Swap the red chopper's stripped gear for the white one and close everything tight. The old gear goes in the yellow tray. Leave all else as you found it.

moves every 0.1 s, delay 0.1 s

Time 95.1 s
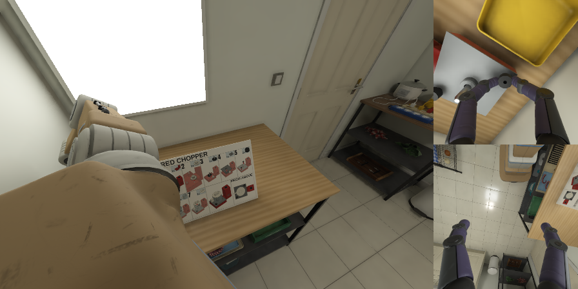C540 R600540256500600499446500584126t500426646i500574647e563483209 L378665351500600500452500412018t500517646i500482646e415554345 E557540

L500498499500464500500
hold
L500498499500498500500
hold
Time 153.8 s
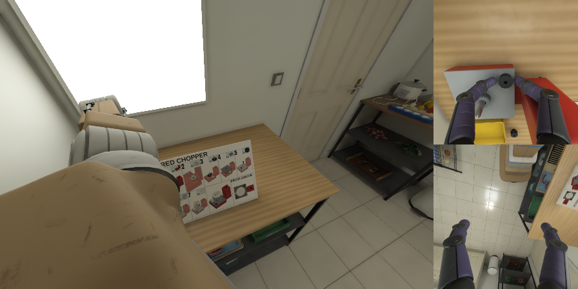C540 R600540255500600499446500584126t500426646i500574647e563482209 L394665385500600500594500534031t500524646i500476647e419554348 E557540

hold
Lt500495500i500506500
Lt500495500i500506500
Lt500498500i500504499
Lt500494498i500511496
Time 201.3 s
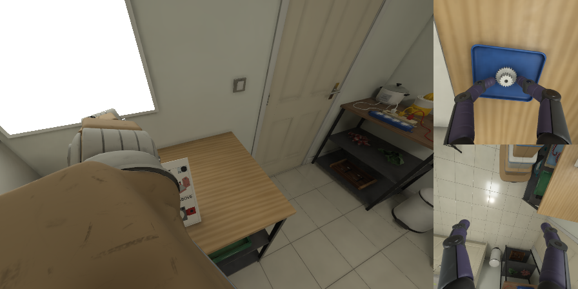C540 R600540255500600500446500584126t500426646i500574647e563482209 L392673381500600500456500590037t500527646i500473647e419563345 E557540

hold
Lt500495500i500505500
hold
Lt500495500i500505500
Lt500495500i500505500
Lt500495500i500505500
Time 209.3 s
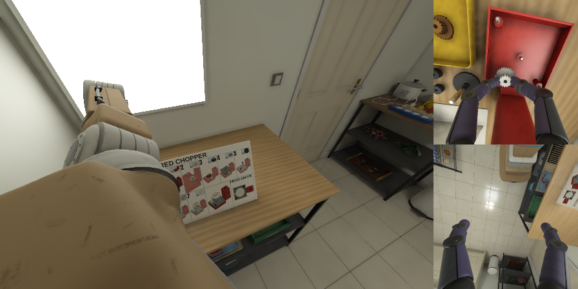C540 R600540256500600499446500584126t500426646i500574647e563482209 L397665364500600500448500585014t500515646i500484646e422545352 E557540

hold
hold
hold
L499498499
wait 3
L500500499
L500502499
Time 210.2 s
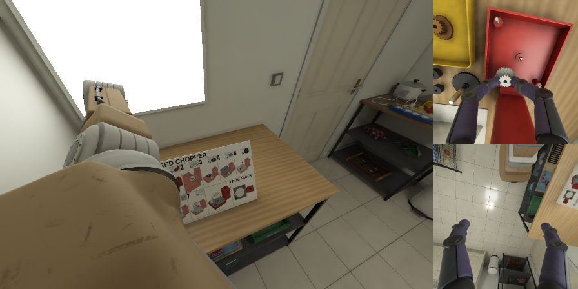C540 R600540256500600499446500584126t500426646i500574647e563482209 L396665365500600500448500585014t500515646i500484646e422545352 E557540

L500503499
L500504499
L500504498500499500500
L500504499
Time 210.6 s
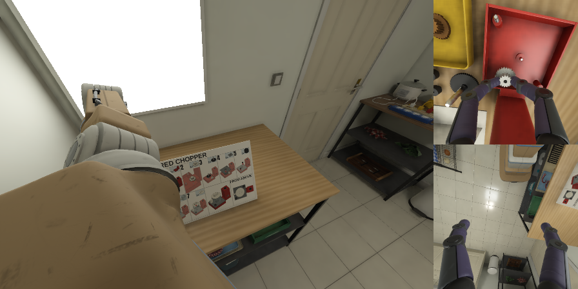C540 R600540256500600499446500584126t500426646i500574647e563482209 L396667365500600500447500585014t500515646i500484646e421547351 E557540

L500504499
L500504498
L500504499
L500504499
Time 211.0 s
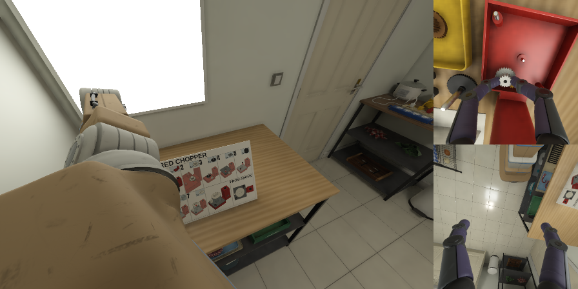C540 R600540256500600500446500584126t500426646i500574647e563482209 L396669365500600500447500585014t500515646i500484646e420549350 E557540

L500504499
L500504499
L499502499
L500500499
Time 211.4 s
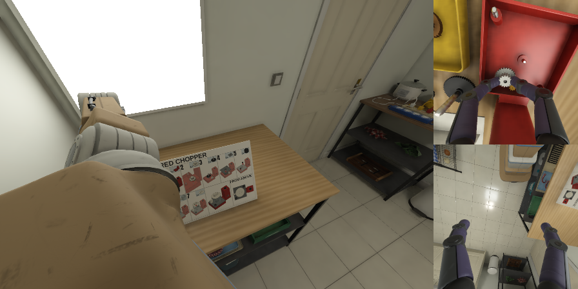C540 R600540256500600500446500584126t500426646i500574647e563482209 L396672365500600499447500585014t500515646i500484646e419551349 E557540

L500498499
hold
hold
hold
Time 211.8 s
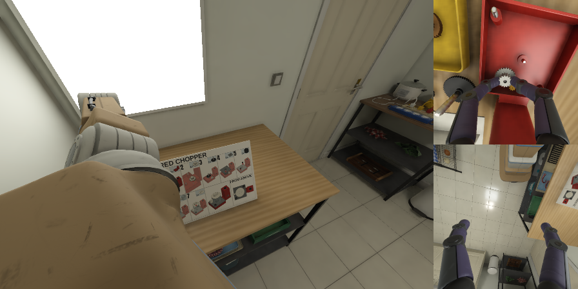C540 R600540256500600499446500584126t500426646i500574647e563482209 L397672365500600499447500585014t500515646i500484646e419551349 E557540

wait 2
L499499498t500494498i500510497
Lt500499500i500501500
Lt500502500i500498500
Lt500504500i500496500
Lt500506500i500495500
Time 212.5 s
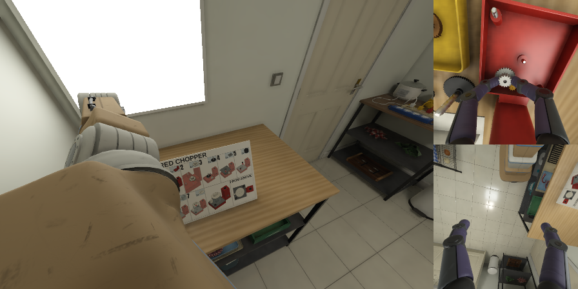C540 R600540256500600500446500584126t500426646i500574647e562482209 L396672365500600500447500585018t500517646i500482647e419551349 E557540

Li500495500
L500498498i500495500
Li500495501
L500496499i500497501
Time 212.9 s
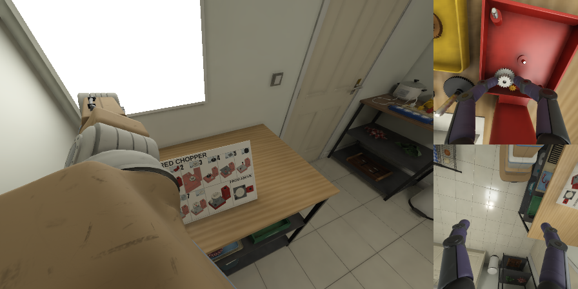C540 R600540256500600499446500584126t500426646i500574647e563482209 L396672365500600500447500585028t500522646i500478646e419551349 E557540

L500491499i500501500
L500486499
L499482498
L501478497
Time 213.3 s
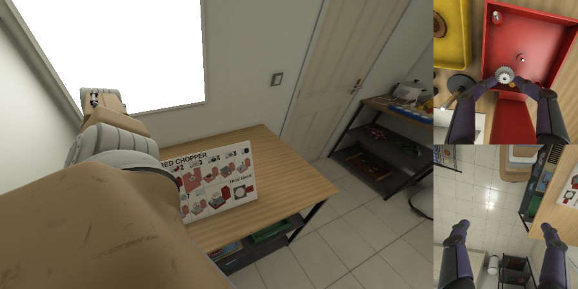C540 R600540256500600499446500584126t500426646i500574647e563482209 L397668365500600500447500585028t500522646i500477647e420548350 E557540

L504472493
L511471486
L520477475
L529486466500500499500
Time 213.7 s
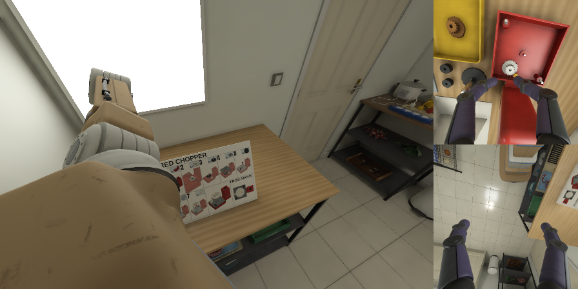C540 R600540256500600499446500584126t500426646i500574647e563482209 L400658361499600500447500585028t500522646i500478647e427540354 E557540

L535494463e509486503
L535501469500502499500
L529506480500503499500
L520506490499503500500
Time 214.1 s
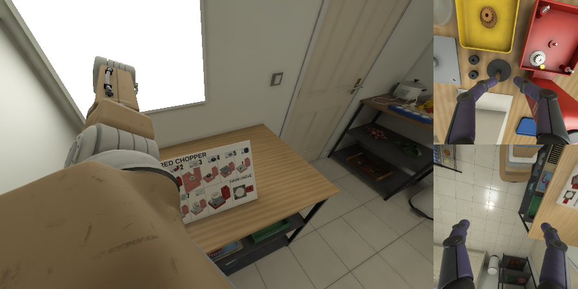C540 R600540256500600500446500584126t500426646i500574647e562482209 L414656348500600501448499586028t500522646i500478647e431533357 E557540

L511504496
L504501498
hold
hold
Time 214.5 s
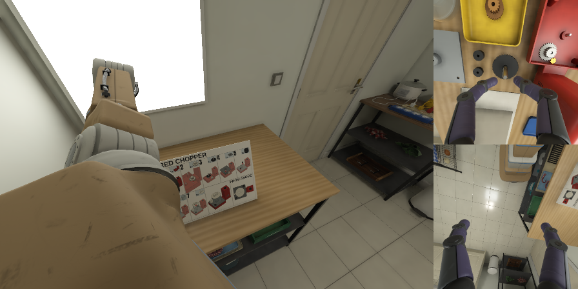C540 R600540256500600499446500584126t500426646i500574647e562482209 L418658347500600500450500586028t500522646i500478647e431534356 E557540

hold
L500507498
L500515498501500499500
L500516498
L500513498
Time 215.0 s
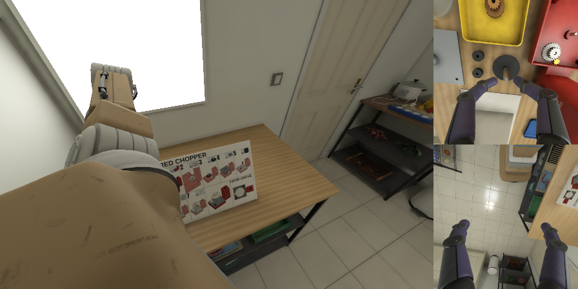C540 R600540256500600500446500584126t500426646i500574647e562482209 L418662347501600500450500586028t500522646i500478647e428537356 E557540

L501507499
L500501499
hold
hold
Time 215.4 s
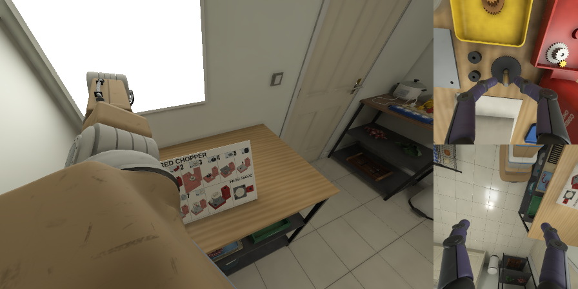C540 R600540256500600499446500584126t500426646i500574647e562482209 L418666347501600500450500586028t500522646i500478647e426540354 E557540

Lt500495500i500505500
hold
Lt500495500i500505500
Lt500495500i500505500
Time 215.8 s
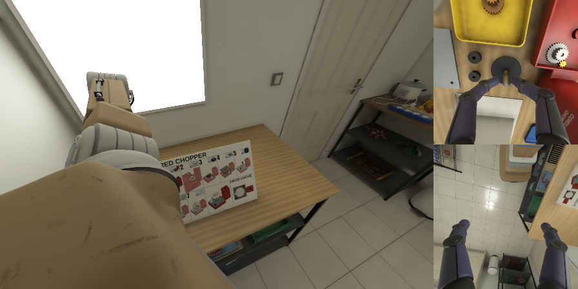C540 R600540256500600500446500584126t500426646i500574647e562482209 L418666347501600500450500586020t500518646i500481647e426540354 E557540

Lt500495500i500505500
Lt500495500i500505500
Lt500495500i500505500
Lt500499500i500502500
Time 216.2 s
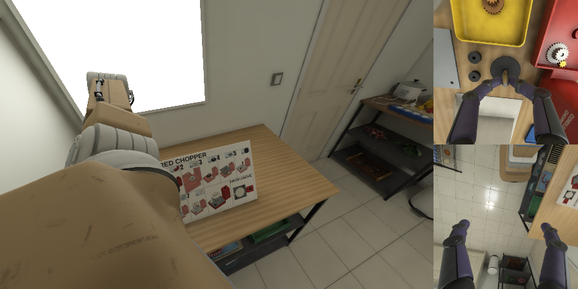C540 R600540256500600499446500584126t500426646i500574647e562482209 L418666347501600500450500586009t500512647i500486647e426540354 E557540

Lt500494497i500509496
Lt500488494i500518492
Lt500483492i500524488
Lt500485492
Lt500484492
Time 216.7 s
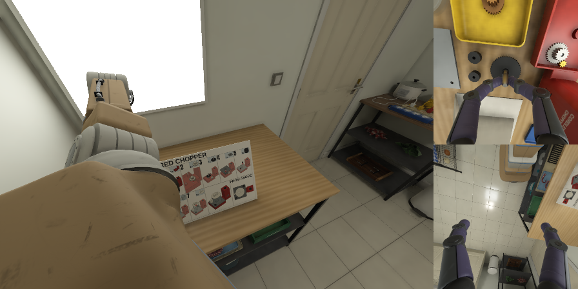C540 R600540256500600499446500584126t500426646i500574647e562482209 L418666347501600500450500586006t500511646i500488646e426540354 E557540

hold
Lt500485493
L500497498
L500493498
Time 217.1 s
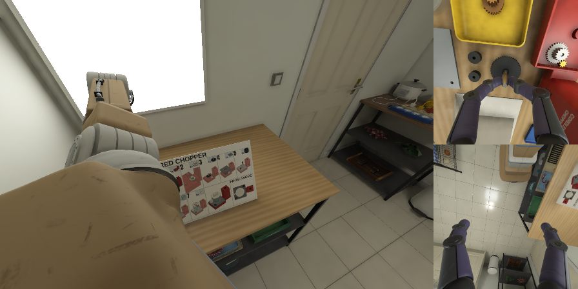C540 R600540256500600499446500584126t500426646i500574647e562482209 L418666347501600500450500586006t500510645i500488646e426540354 E557540

L499487499
L494476502
L487467504500501500500
L474468510500502500500
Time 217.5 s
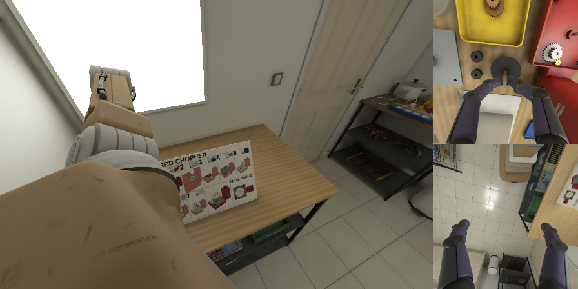C540 R600540256500600499446500584126t500426646i500574647e562482209 L417660347501600501450500586006t500510645i500488646e429536356 E557540

L461474517500503500500
L455482523
L453487526500502500500
L455492528500503500500
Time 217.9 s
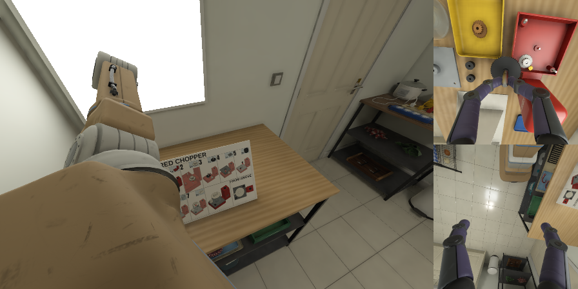C540 R600540256500600500446500584126t500426646i500574647e562482209 L403650354500600500452500588006t500510645i500488646e431532356 E557540

L460497528501503500500
L471507522501502500500
L483516512
L492516505
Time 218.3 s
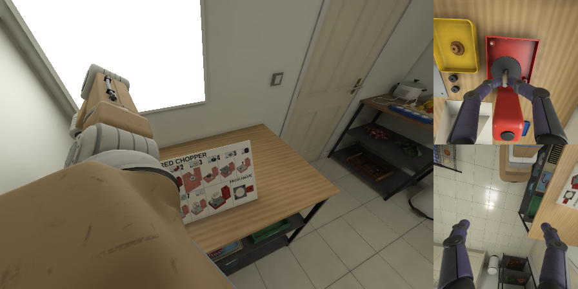C540 R600540256500600500446500584126t500426646i500574647e563482209 L387650365501600499456501590006t500510645i500488646e424539353 E557540

L498509501
L501503499
hold
hold
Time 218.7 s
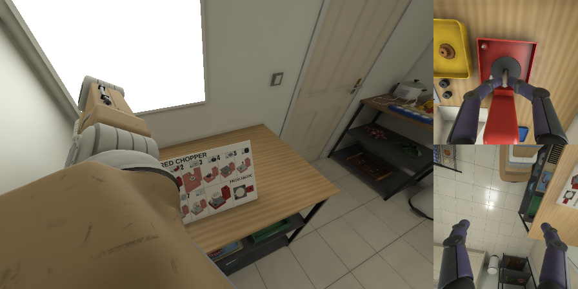C540 R600540255500600500446500584126t500426646i500574647e563482209 L385655367501600500456500590006t500510645i500488646e421544351 E557540

hold
L499499499
L500501499500501500500
L501503499
